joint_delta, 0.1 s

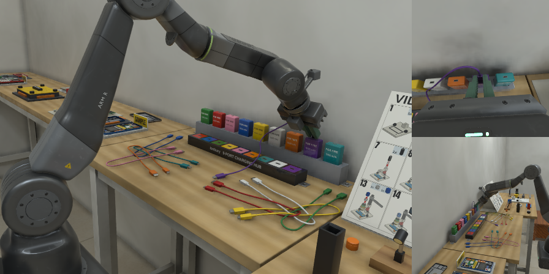R joints 13 35 71 19 30 -27, 726 -183 119, 72 0 -70, 1 -100 0, 11. Torso joints 304. Base. Camera -130 -672 385, 65 70 -29, 74 -67 4

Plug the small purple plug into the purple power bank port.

R500508501496503504489 B500500500
